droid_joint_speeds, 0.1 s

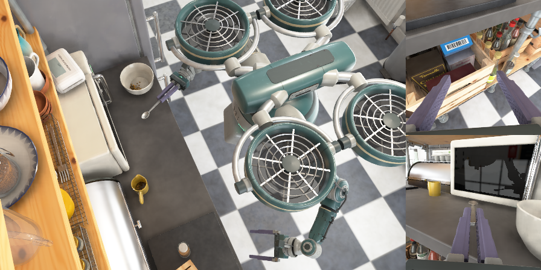R joints -24 21 30 85 -48 59 -108, 327 -310 970, 89 45 4, 45 -89 -2, 9. L joints -36 27 41 87 98 -68 99, 218 369 865, 66 -44 -61, -46 -88 13, 80. Torso joints 632. Camera 469 435 2260, -17 -37 -91, -92 40 1

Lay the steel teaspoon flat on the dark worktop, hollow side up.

[0.30, -0.02, -0.06, -0.71, 0.05, 0.37, -0.42, 1.00, -0.01, 0.00, 0.00, 0.00, 0.00, 0.00, 0.00, 0.00, 0.000]
